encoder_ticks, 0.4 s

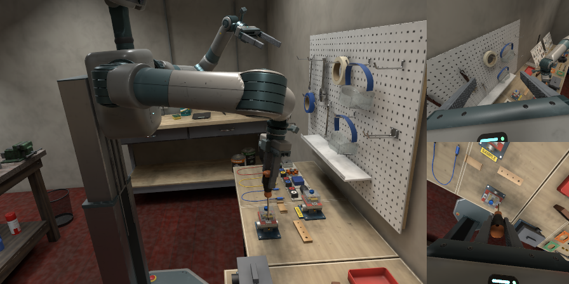R joints 87 29 -108 104 91 -78 -127, 522 -138 229, -18 -7 -98, 36 -93 0, 32. L joints 66 63 -22 112 -84 74 0, 624 314 693, 63 -63 -46, -71 -71 0, 128. Torso joints 861. Base. Camera 364 -1041 700, -3 95 -32, 100 0 -9
3037,2383,816,3233,3088,1162,601,32,2793,2760,1797,3320,1097,2886,2051,128,861,0,0,2048

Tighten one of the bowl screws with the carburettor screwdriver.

3012,2460,843,3268,3077,1251,1228,23,2789,2761,1797,3321,1097,2883,2050,128,863,0,0,2048
